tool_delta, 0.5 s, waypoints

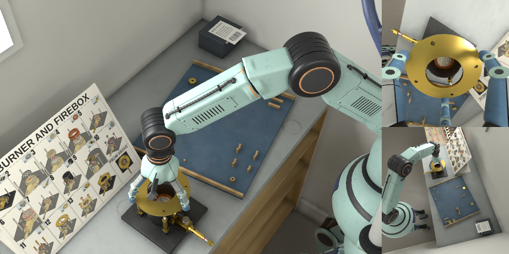R -80 1093 670, -2 100 1, -78 -2 63, 142, tips 0 -82 146, 68 38 147, -68 38 147. Base. Camera 1229, 0 78 62, 100 0 0

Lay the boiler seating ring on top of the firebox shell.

R500500511500500500485t500515504i475489504m525488504
